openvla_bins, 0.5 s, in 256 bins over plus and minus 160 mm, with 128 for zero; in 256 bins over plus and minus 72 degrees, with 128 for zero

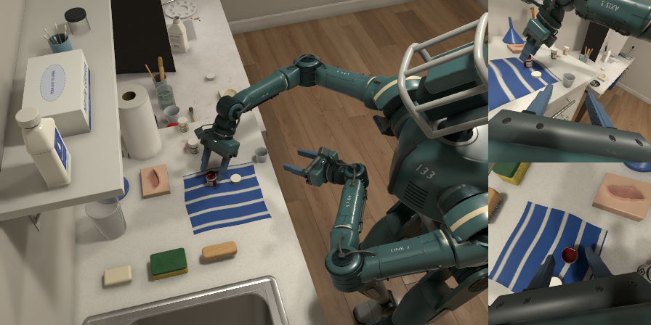R -97 27 1520, -27 87 41, -75 -45 48, 58. L 150 -8 1491, -74 -23 64, 62 -61 50, 62. Camera 1196, -7 -66 -74

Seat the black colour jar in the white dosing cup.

112 67 149 129 143 148 134 128 128 128 128 128 128 144
